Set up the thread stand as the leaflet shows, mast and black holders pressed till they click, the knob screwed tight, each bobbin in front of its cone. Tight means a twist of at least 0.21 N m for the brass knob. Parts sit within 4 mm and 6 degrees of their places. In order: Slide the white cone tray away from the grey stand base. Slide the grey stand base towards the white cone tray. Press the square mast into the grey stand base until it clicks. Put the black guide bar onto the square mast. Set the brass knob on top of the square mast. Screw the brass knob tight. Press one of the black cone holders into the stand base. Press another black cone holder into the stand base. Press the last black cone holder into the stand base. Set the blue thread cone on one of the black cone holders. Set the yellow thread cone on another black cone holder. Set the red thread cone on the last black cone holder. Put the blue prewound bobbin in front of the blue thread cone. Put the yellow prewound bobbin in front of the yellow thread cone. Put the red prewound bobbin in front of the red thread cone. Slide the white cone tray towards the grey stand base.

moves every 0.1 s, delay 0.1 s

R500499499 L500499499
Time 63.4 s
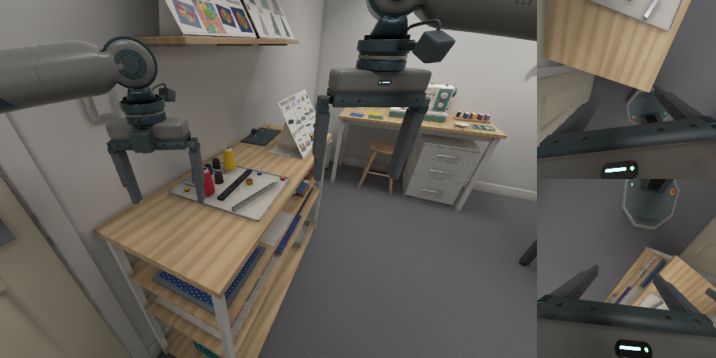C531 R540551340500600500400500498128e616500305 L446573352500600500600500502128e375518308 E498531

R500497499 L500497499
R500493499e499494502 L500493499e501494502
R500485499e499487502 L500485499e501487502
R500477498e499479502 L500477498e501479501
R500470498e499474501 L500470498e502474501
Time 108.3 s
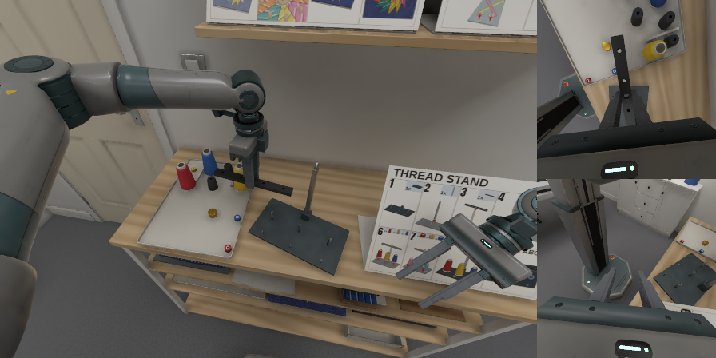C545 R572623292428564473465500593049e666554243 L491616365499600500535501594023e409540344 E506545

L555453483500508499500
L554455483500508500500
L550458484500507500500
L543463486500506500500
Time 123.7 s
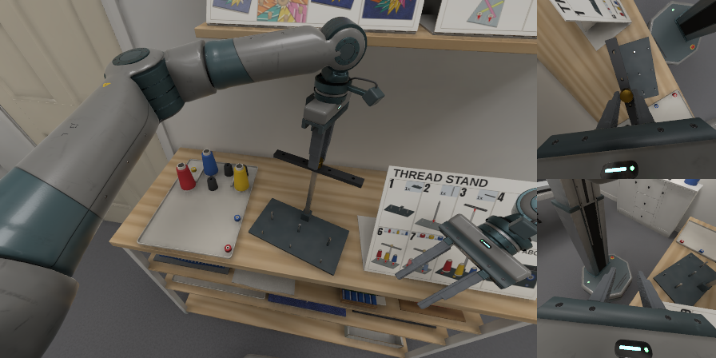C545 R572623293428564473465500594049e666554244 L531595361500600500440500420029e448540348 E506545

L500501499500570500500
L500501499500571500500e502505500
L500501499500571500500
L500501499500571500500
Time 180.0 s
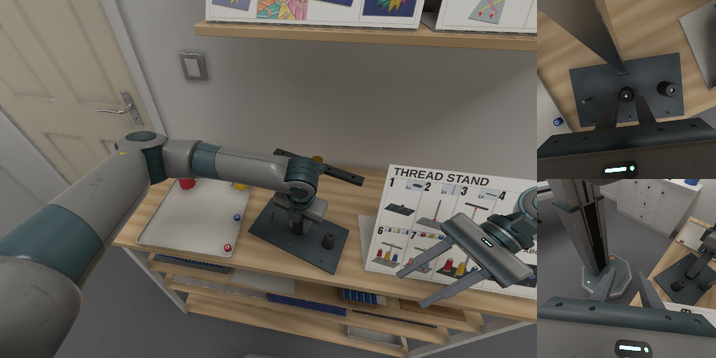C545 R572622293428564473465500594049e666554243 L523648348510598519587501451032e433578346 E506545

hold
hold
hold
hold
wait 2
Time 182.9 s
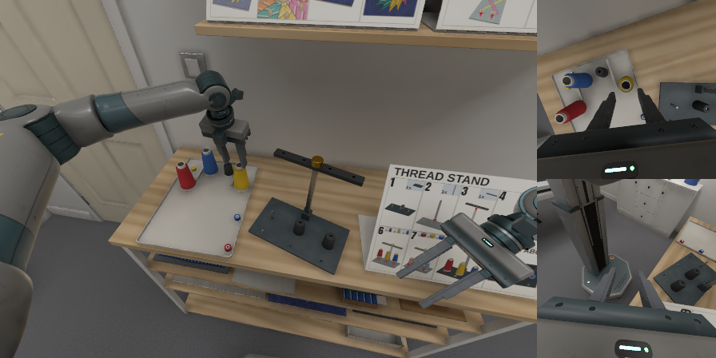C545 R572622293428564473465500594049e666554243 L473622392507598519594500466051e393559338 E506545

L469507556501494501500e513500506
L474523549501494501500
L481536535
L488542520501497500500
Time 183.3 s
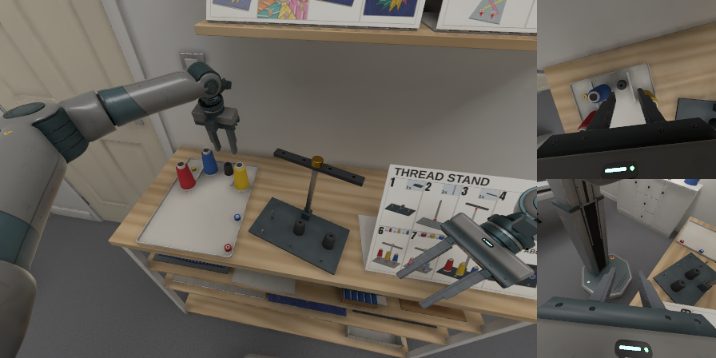C545 R572622292428564473465500594049e666554243 L462625412506598519596500473051e396559340 E506545

L494537508501498500500
L497527502
L499518500
L500511500
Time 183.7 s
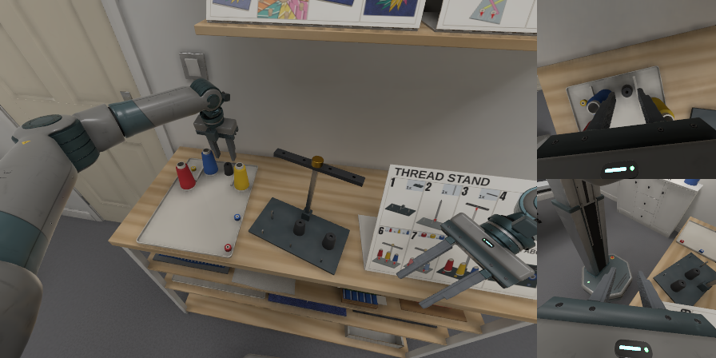C545 R572622292428564473465500594049e666554243 L460636415505598520597500475051e398565340 E506545

L500508499
L500505499
L499503499
hold
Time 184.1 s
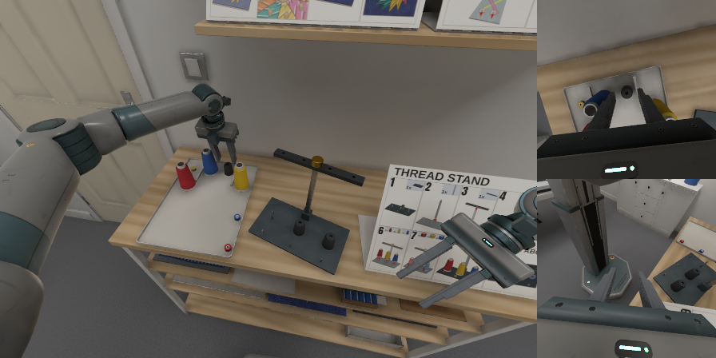C545 R572622292428564473465500594049e666554243 L461639416505598520597500475051e399567340 E506545

hold
hold
L499508499
L499517499
L499524499
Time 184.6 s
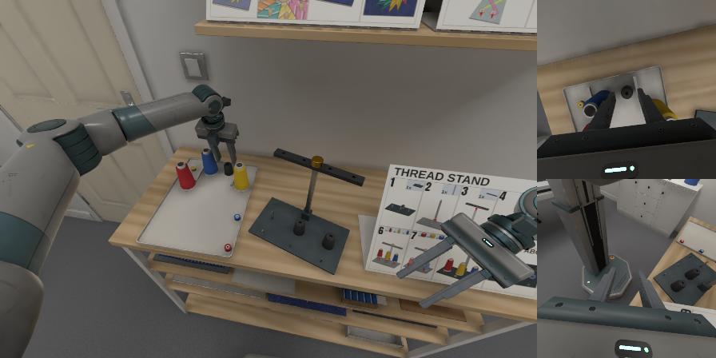C545 R572622292428564473465500594049e666554243 L460640416505598520597500475051e399568340 E506545

L499526499
L499521499e505510500
L499515499e504507500
Le502502500
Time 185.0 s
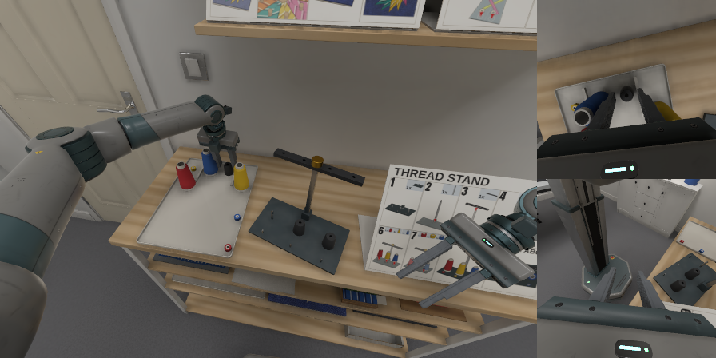C545 R572622292428564473465500594049e666554243 L460648416505598520597500475051e400572339 E506545

L499504498
hold
L499499499501500500460
L499499499500500500460
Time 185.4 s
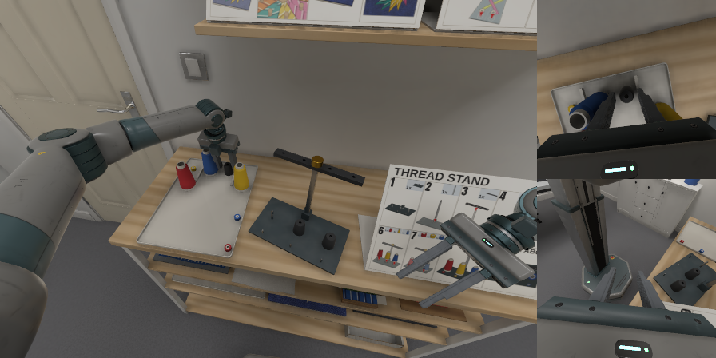C545 R572622292428564473465500594049e666554243 L460650416505598520597500475051e400572339 E506545

L499499499500500500464
hold
hold
hold
L499489489
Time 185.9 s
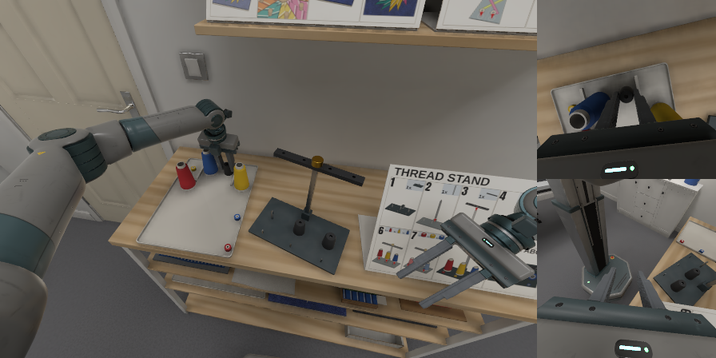C545 R572622292428564473465500594049e666554243 L460650416505598520597500475033e400572339 E506545

L498480477
L497475459
L496477443
L498481433e464492482
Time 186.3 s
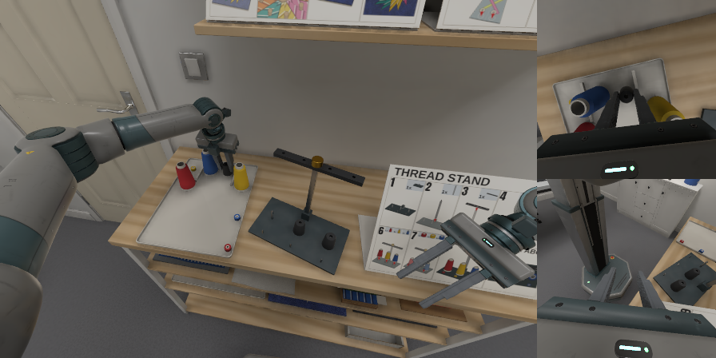C545 R572622292428564473465500594049e666554243 L460645410505598521597500475033e395570337 E506545

L502484429e470493484
L514485430e482495490
L526486434e496497498
L540485442e512497508
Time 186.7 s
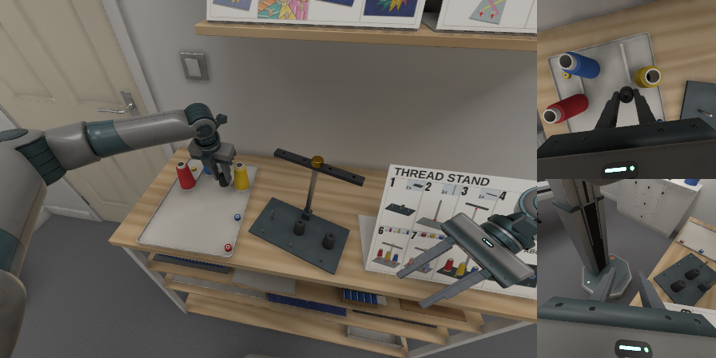C545 R572622293428564473465500594049e666554243 L461640389505598521597500475033e384568332 E506545

L550486449e529497517
L558486457
L562486464
L560487471
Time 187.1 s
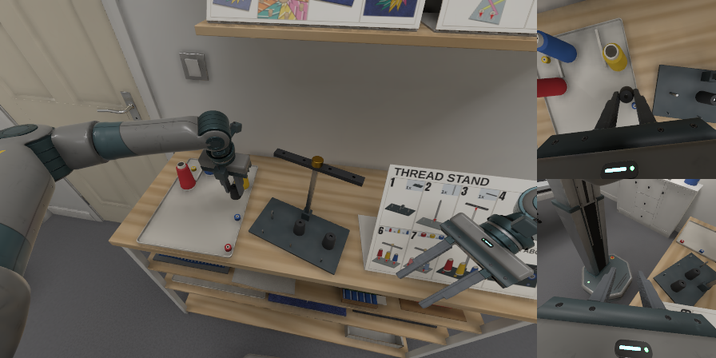C545 R572622293428564473465500593049e666554243 L476636372505598521597500475033e390567336 E506545

L554489476
L542492483
L529494488
L515496493
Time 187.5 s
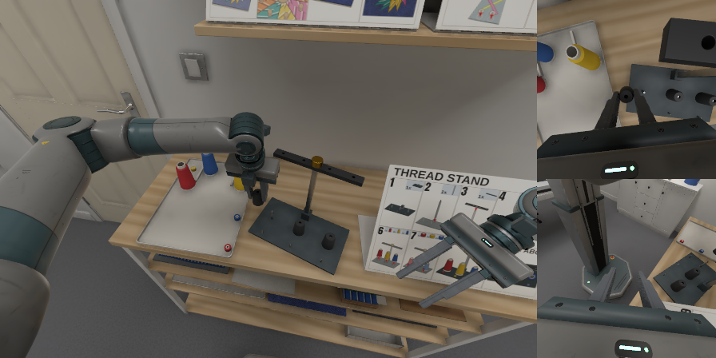C545 R572622293428564473465500593049e666554243 L494632364505598520597500475033e406567343 E506545

hold
hold
hold
hold
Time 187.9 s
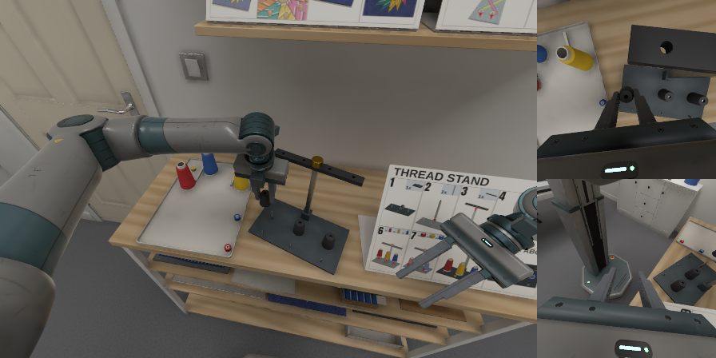C545 R572622293428564473465500594049e666554243 L498631362505598520597500475033e409567344 E506545

hold
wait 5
L506504496
L512509492
L515511490501500500500
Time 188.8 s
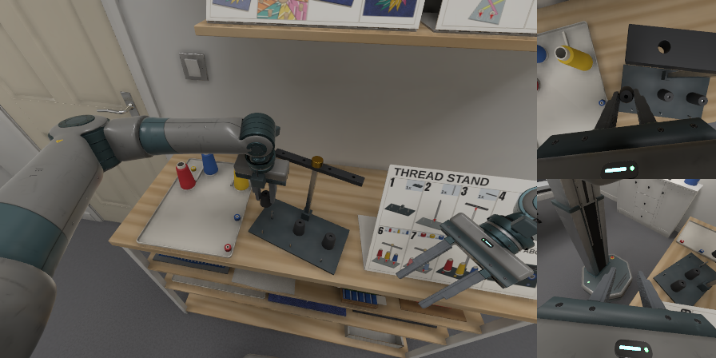C545 R572622293428564473465500594049e666554243 L499632362505598520597500475033e410568344 E506545

L513510491
L508510494e510504502
L503513496
L500513498
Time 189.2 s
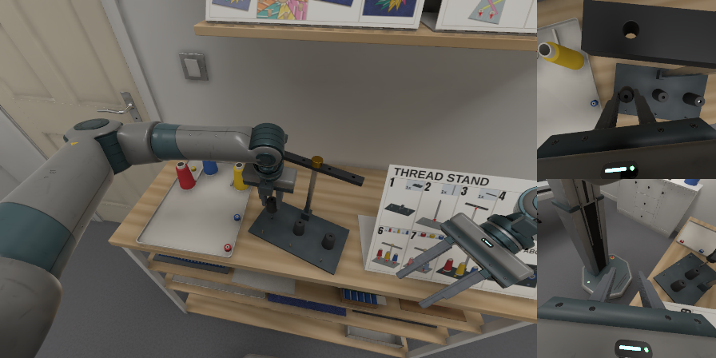C545 R572622293428564473465500594049e666554243 L503636359505598521597501475033e414570345 E506545

L499511499
L499507500
hold
hold
